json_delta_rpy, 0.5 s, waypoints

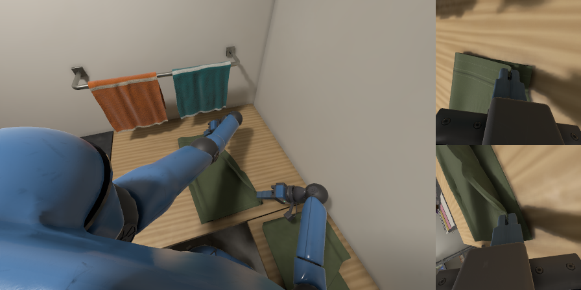R 442 -14 671, -10 77 -63, 26 -59 -76, 3. L 663 368 673, -8 69 -72, 53 -58 -62, 4. Base. Head 25 52. Camera 99 32 1405, 56 26 -79, 42 -91 0

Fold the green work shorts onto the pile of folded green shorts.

{"right": {"position": {"x": 2.0, "y": -2.5, "z": 0.8}, "rotation": {"roll": 0.0, "pitch": 0.6, "yaw": 0.7}, "grip": 0.00}, "left": {"position": {"x": 0.4, "y": -0.5, "z": 0.2}, "rotation": {"roll": 0.1, "pitch": -0.3, "yaw": -0.3}, "grip": 0.00}, "base": {"forward": 0.0, "left": -0.1, "turn_left": 0.0}, "head": {"pan": -0.1, "tilt": 0.0}}
